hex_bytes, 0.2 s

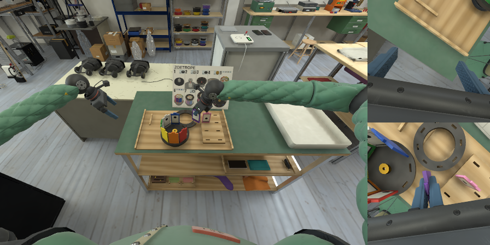R 71 568 578, -32 92 24, 60 0 80, 5. L -385 550 582, 41 90 16, 37 0 -93, 110. Base. Head 0 48. Camera 743, 0 75 66, 100 0 0

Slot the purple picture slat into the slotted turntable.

93B74C88F7977FB926FF2800800800800800800000800800800800800
